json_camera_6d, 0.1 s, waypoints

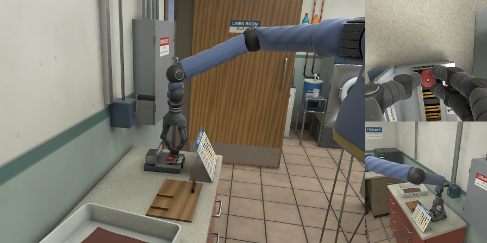R -44 125 1465, -4 95 30, 95 13 -28, 13, tips 0 -18 176, 15 17 178, -15 18 178. Camera 650, 3 -95 -30
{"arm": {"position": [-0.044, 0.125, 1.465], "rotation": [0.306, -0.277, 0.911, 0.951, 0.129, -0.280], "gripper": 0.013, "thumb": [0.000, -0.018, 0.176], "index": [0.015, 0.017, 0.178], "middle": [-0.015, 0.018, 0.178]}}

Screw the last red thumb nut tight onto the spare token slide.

{"arm": {"position": [-0.042, 0.125, 1.466], "rotation": [0.897, -0.103, 0.431, 0.441, 0.285, -0.851], "gripper": 0.000, "thumb": [0.000, -0.008, 0.172], "index": [0.015, 0.009, 0.176], "middle": [-0.015, 0.009, 0.175]}}
